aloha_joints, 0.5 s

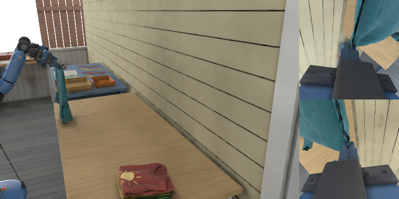R joints -11 17 131 -9 -96 -84, 591 -150 421, 80 0 -60, 60 1 80, 4. L joints -12 17 132 -10 -96 -83, 589 145 421, 80 0 -60, -60 -1 -80, 5. Torso joints 777. Base. Camera 475 -1866 753, 36 87 -33, 92 -39 -3
[-0.214, 0.292, 2.299, -0.176, -1.669, -1.451, 0.05, -0.195, 0.295, 2.295, -0.154, -1.669, -1.474, 0.05, 0.777, 0.000, 0.000, 0.000]

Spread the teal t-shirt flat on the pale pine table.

[-0.191, 0.328, 2.131, -0.155, -1.591, -1.449, 0.00, -0.171, 0.333, 2.124, -0.126, -1.593, -1.464, 0.00, 0.777, 0.000, 0.000, 0.000]
